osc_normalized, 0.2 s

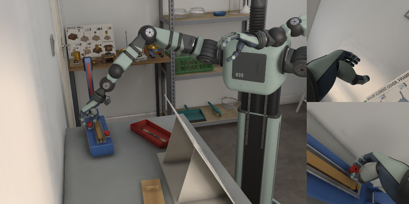R 510 -600 82, 0 1 -100, 61 -79 -1, 18, tips 11 24 104, 20 55 105, 5 55 104, -8 34 52. L 434 3 452, 59 -50 -64, -49 41 -77, 49, tips 12 -8 104, 17 -70 105, 4 -70 105, -11 -71 102. Base. Camera 1567 433 755, -78 -50 -37, -53 85 -4

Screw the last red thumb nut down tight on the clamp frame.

[-0.005, -0.001, 0.005, -0.019, 0.007, -0.570, 0.91, 0.000, 0.000, 0.000, 0.000, 0.000, 0.000, 0.000, 0.000, 0.000, 0.000, 0.000, -0.006, 0.002, 0.001, -0.001, 0.000, 0.000, 0.000, -0.23, 0.000, 0.000, 0.000, 0.000, 0.000, 0.000, 0.000, 0.000, 0.000, 0.000, 0.000, 0.000, 0.000, 0.000, 0.000]
